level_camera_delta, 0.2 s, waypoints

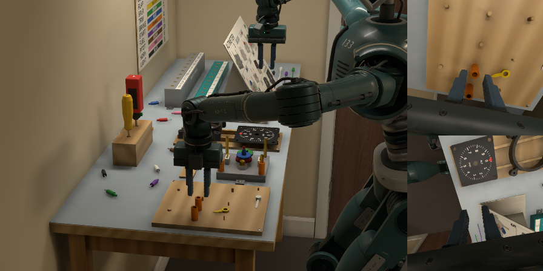R 190 594 2005, 1 100 1, -99 1 17, 24. L -16 755 1477, 0 100 0, 99 0 -16, 29. Base. Camera 809, 0 38 92, 100 1 0

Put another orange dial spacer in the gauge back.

R500500499500499500500 L500524502499501500500 B500500500
